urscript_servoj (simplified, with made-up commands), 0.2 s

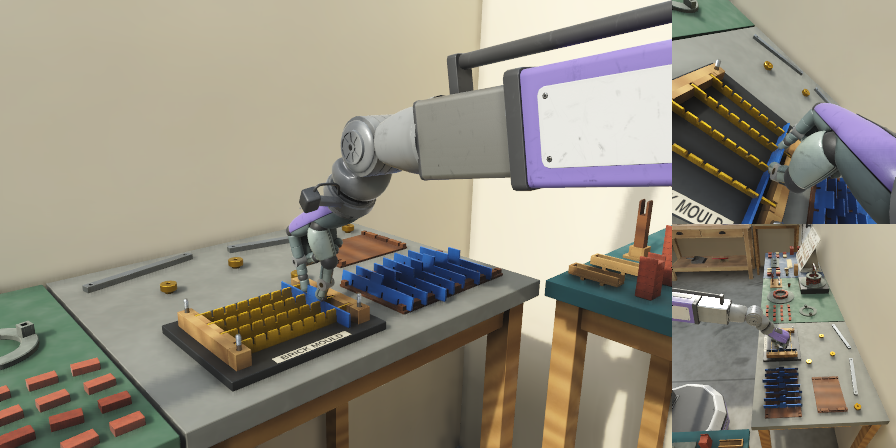R joints -7 80 92 2 -43 -3, 718 97 43, 0 0 -100, 99 15 0, 4, tips 15 29 123, 16 64 122, 7 33 71, -8 29 64, -17 31 57. Torso joints 697. Base. Camera 70 438 337, 83 -49 -27, -51 -86 -1
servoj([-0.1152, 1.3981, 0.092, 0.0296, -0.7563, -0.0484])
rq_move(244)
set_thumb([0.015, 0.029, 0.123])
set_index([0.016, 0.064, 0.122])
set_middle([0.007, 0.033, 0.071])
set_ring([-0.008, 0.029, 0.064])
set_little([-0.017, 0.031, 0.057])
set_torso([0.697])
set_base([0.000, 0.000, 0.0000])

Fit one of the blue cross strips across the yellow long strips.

rq_move(255)
set_thumb([0.015, 0.033, 0.121])
set_index([0.016, 0.060, 0.121])
set_middle([0.007, 0.033, 0.074])
set_ring([-0.009, 0.030, 0.066])
set_little([-0.016, 0.031, 0.060])
